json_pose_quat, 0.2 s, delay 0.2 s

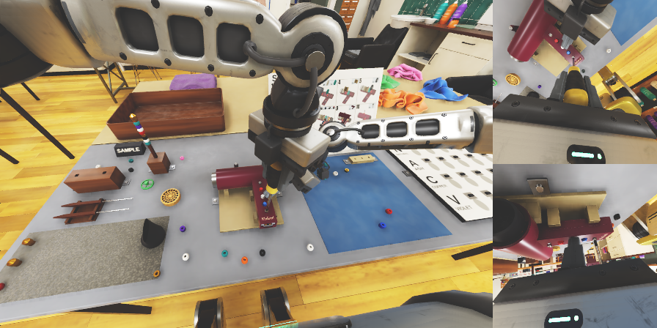R 355 -106 74, -18 69 -70, -97 -25 0, 0. L 304 -92 207, 1 0 -100, -85 -53 -1, 29. Base. Head -8 47. Camera 118 -10 456, 68 -9 -73, -13 -99 0
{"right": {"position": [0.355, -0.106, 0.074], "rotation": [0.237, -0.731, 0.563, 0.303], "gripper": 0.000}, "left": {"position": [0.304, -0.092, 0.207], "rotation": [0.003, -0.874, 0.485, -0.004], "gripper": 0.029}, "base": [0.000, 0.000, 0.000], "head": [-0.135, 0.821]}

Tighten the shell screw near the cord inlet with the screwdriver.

{"right": {"position": [0.355, -0.106, 0.071], "rotation": [0.234, -0.732, 0.563, 0.303]}, "left": {"position": [0.303, -0.089, 0.203], "rotation": [0.002, -0.772, 0.636, -0.001], "gripper": 0.020}}
